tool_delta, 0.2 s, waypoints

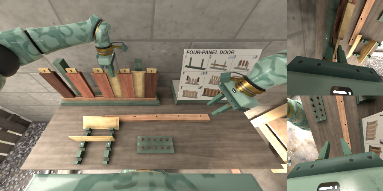R 293 354 215, -29 96 0, 0 0 100, 35. L -169 344 426, -1 100 0, 1 0 -100, 13. Base. Head 0 51. Camera 603, 0 78 62, 100 0 0

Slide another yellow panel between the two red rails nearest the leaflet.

R500500500 L500500503500500500487 B500500500 E499499
